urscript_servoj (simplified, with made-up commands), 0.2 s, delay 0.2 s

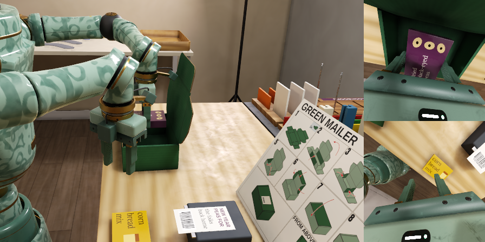R joints 124 78 -110 124 131 -103 28, 402 -339 153, 0 9 -100, 77 -64 -5, 50. L joints 105 13 -97 90 125 -102 106, 494 13 111, 0 2 -100, -4 -100 -2, 84. Torso joints 257. Base. Camera 390 -1024 542, 19 90 -39, 98 -19 4
right: servoj([2.1599, 1.3627, -1.9147, 2.1710, 2.2847, -1.8059, 0.4838])
right: rq_move(139)
left: servoj([1.8284, 0.2233, -1.6992, 1.5727, 2.1778, -1.7765, 1.8578])
left: rq_move(61)
set_torso([0.257])
set_base([0.000, 0.000, 0.0000])

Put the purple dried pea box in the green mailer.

right: servoj([2.1595, 1.3641, -1.9145, 2.1708, 2.2850, -1.8050, 0.4818])
left: servoj([1.7031, 0.1703, -1.7336, 1.4963, 2.0217, -1.6841, 1.8290])
left: rq_move(68)
set_base([0.000, 0.000, 0.0001])
